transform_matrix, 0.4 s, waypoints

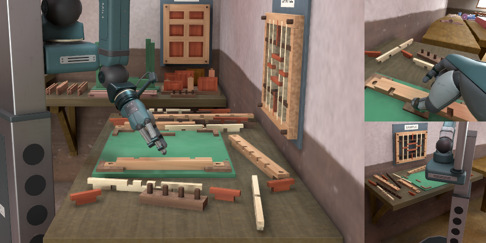R 106 -472 68, 47 -35 -81, -59 -81 1, 25, tips 15 19 124, 15 75 125, 6 43 74. Base. Camera -577 -1487 413, 58 79 -22, 81 -59 1
matrix: 0.657 -0.591 0.468 0.106 -0.475 -0.807 -0.351 -0.472 0.585 0.009 -0.811 0.068; gripper: 0.025; thumb: 0.015 0.019 0.124; index: 0.015 0.075 0.125; middle: 0.006 0.043 0.074
base: 0.000 0.000 0.000

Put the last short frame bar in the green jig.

matrix: 0.657 -0.590 0.469 0.107 -0.475 -0.807 -0.350 -0.472 0.585 0.008 -0.811 0.073; gripper: 0.026; middle: 0.006 0.044 0.074
base: 0.000 0.000 0.002
